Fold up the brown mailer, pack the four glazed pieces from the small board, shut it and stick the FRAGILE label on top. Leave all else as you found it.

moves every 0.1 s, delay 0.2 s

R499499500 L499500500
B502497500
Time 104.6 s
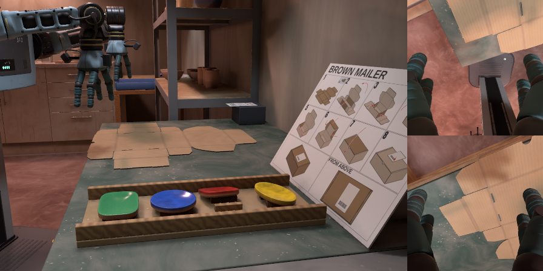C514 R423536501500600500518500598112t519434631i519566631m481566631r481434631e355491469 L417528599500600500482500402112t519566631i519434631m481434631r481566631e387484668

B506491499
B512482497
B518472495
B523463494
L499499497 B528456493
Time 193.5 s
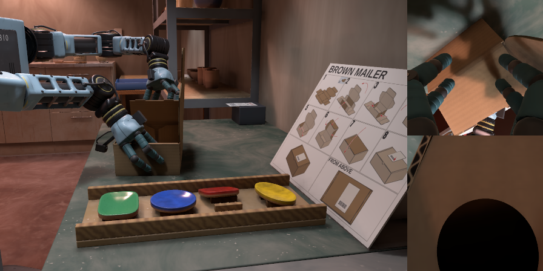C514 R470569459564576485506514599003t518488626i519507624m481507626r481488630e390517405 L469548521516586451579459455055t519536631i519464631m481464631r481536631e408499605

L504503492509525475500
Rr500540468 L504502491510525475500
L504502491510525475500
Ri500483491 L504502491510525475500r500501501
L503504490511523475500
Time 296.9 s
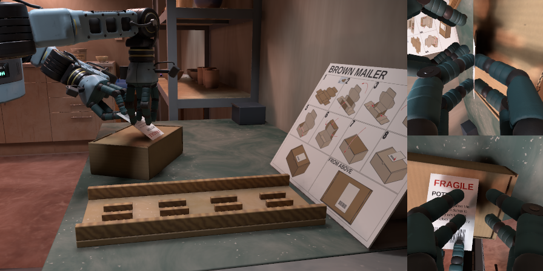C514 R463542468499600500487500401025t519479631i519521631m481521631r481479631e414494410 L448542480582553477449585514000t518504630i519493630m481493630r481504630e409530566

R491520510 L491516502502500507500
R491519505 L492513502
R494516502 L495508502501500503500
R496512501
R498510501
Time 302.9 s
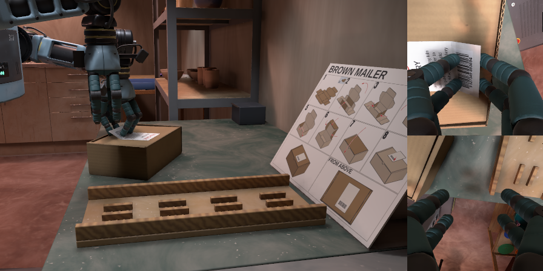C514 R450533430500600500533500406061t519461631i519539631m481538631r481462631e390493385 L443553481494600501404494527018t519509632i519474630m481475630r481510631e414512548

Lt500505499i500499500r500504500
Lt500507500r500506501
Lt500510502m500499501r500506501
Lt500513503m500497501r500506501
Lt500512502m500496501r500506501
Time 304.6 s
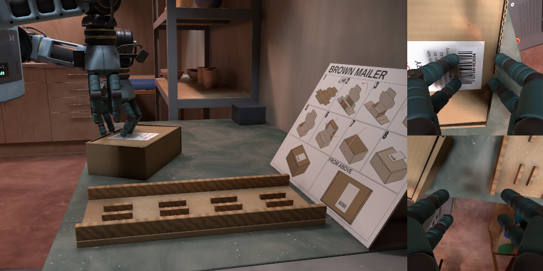C514 R450533430500600500533500406061t519461631i519539631m481538631r481462631e390493385 L443553481494600502404493527040t519530633i519474630m481472631r481527632e414512548

L483490506r500501499e503490512
L480497507500502500500t500499499e502498513
L484506506t500499499e501503510
L489511503
L495512502
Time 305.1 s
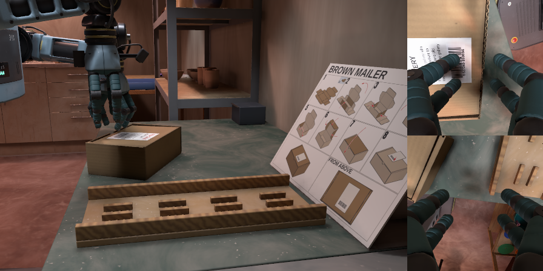C514 R450533430500600500533500406061t519461631i519539631m481538631r481462631e390493385 L438549482494600502404494528039t519529632i519474630m481473631r481528632e415507551

L498511501
L499508501
L499504501
hold
hold
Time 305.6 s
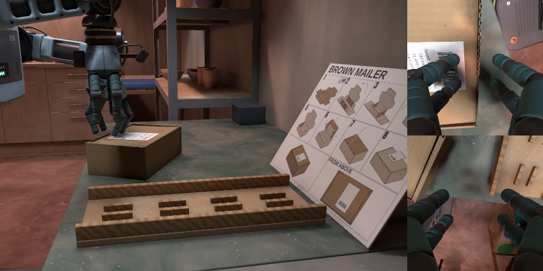C514 R450533430500600500533500406061t519461631i519539631m481538631r481462631e390493385 L437553482494600502404493529038t519528631i519474630m481474631r481528632e415509553

L499488501t500510500i500488501m500487500r500510499
L500476503m500484500e502484500
L506466511499499499500m500487500r500508500e504475507
L513465522499498497500m500496500e504475517
L523472535499496495500m500501500e503481528
L530480545499495494500r500501500
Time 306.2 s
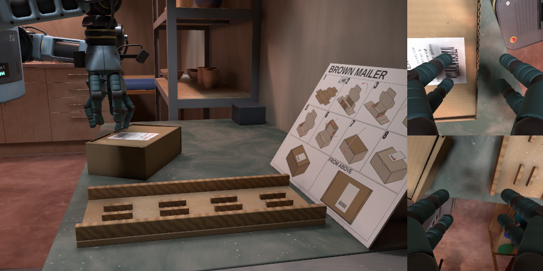C514 R450533430500600500533500406061t519461631i519539631m481538631r481462631e390493385 L437548483494600502404494528058t519537631i519464631m481461631r481536631e416505554

L535487552499495493500
L537490554499495493500
L538491555498494492500
L538491556498494492500
L538491556499494492500
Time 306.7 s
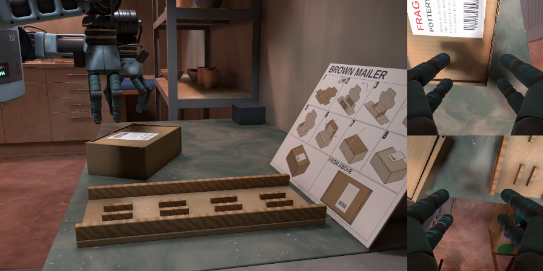C514 R450533430500600500533500406061t519461631i519539631m481538631r481462631e390493385 L449540499502600500403502523060t519538631i519462631m481462631r481538631e416500567

L538491556499494492500
L538491556499494492500
L536492553499494492500e492495528
L526494540
L515496523500498496500
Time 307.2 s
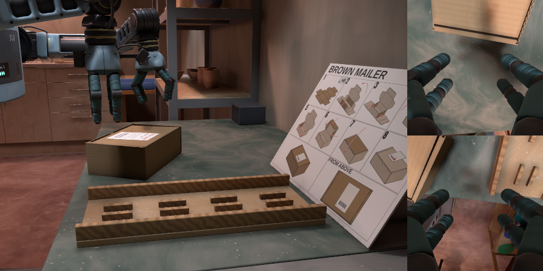C514 R450533430500600500533500406061t519461631i519539631m481538631r481462631e390493385 L464536520512599498402512515060t519538631i519462631m481462631r481538631e413500582

L505498510
hold
hold
hold
hold
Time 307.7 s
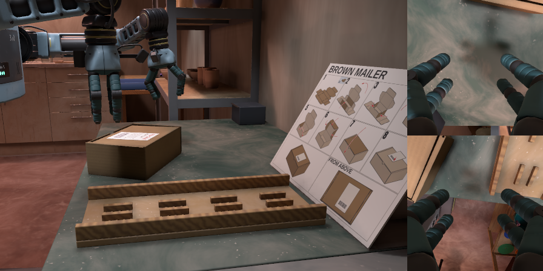C514 R450533430500600500533500406061t519461631i519539631m481538631r481462631e390493385 L471535530517599498402517512060t519538631i519462631m481462631r481538631e411499587

hold
L499500501
hold
hold
hold
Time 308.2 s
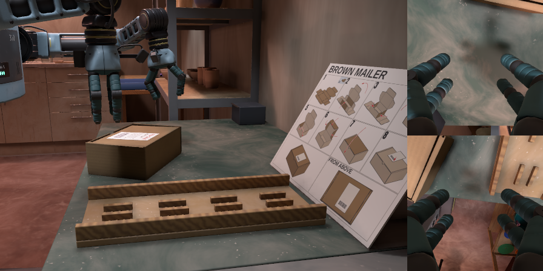C514 R450533430500600500533500406061t519461631i519539631m481538631r481462631e390493385 L471535530517598498402517512060t519538631i519462631m481462631r481538631e411499587

hold
hold
hold
hold
hold
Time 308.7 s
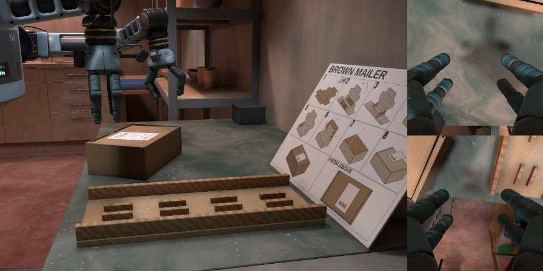C514 R450533430500600500533500406061t519461631i519539631m481538631r481462631e390493385 L471535530517598498402517512060t519538631i519462631m481462631r481538631e411499587

done
